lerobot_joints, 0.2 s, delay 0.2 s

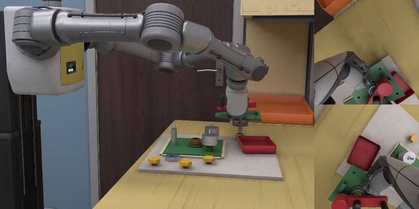R joints 90 29 -101 62 -55 53 -50, 691 88 104, 2 85 -53, -3 -53 -85, 0, tips 17 41 132, 17 62 135, 7 49 67, -11 47 61. L joints 53 49 -42 94 85 -87 139, 691 186 105, 2 -85 -53, 4 -53 85, 5, tips 17 -41 133, 26 -62 136, 6 -62 136, -11 -46 60. Torso joints 743. Base. Camera 675 -1395 411, -18 97 -18, 98 18 0
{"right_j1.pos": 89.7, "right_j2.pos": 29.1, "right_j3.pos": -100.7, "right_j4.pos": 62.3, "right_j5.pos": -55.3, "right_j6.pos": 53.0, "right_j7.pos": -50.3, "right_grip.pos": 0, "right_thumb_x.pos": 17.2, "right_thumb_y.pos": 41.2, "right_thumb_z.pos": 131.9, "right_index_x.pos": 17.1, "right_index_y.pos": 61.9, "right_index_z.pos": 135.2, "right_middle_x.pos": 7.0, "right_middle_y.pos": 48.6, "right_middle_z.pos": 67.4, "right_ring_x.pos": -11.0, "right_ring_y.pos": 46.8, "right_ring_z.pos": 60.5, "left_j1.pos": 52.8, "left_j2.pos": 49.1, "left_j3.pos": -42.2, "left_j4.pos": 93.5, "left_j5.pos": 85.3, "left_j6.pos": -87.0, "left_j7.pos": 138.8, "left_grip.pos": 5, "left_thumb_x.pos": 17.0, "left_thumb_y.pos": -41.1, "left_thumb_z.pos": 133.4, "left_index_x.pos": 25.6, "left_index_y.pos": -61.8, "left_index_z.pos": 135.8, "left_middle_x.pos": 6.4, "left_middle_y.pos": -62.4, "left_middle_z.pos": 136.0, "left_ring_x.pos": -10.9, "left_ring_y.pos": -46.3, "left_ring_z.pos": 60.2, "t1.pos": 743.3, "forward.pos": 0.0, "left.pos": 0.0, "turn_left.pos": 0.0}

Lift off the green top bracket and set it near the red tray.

{"right_j1.pos": 89.1, "right_j2.pos": 28.4, "right_j3.pos": -100.5, "right_j4.pos": 60.5, "right_j5.pos": -54.5, "right_j6.pos": 54.6, "right_j7.pos": -51.9, "right_grip.pos": 0, "right_thumb_x.pos": 13.3, "right_thumb_y.pos": 45.4, "right_thumb_z.pos": 130.8, "right_index_x.pos": 20.1, "right_index_y.pos": 43.7, "right_index_z.pos": 128.0, "right_middle_x.pos": 6.9, "right_middle_y.pos": 48.6, "right_middle_z.pos": 67.4, "right_ring_x.pos": -10.9, "right_ring_y.pos": 46.9, "right_ring_z.pos": 60.5, "left_j1.pos": 52.9, "left_j2.pos": 48.6, "left_j3.pos": -42.4, "left_j4.pos": 92.5, "left_j5.pos": 85.5, "left_j6.pos": -87.3, "left_j7.pos": 138.4, "left_grip.pos": 0, "left_thumb_x.pos": 13.1, "left_thumb_y.pos": -51.2, "left_thumb_z.pos": 129.8, "left_index_x.pos": 23.1, "left_index_y.pos": -49.2, "left_index_z.pos": 131.0, "left_middle_x.pos": 5.8, "left_middle_y.pos": -50.8, "left_middle_z.pos": 130.0, "left_ring_x.pos": -10.9, "left_ring_y.pos": -46.0, "left_ring_z.pos": 60.0, "t1.pos": 744.1, "forward.pos": 0.2, "left.pos": 0.1, "turn_left.pos": 0.0}
